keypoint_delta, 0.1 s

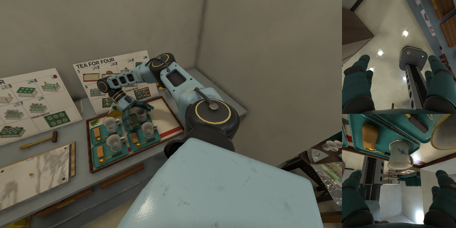R -145 485 391, 66 63 -41, 52 2 85, 112, tips 18 -79 123, 19 79 123, -19 79 123, -19 -79 122. L -401 367 -265, 0 100 0, 18 0 98, 112, tips 19 66 131, 19 -66 131, -19 -66 131, -19 66 131. Base. Head -67 49. Camera 1398, 0 75 66, 100 0 0

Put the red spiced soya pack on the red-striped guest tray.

R499500500t500500500i500500500m500501500r500499500 L499501500 B496498505
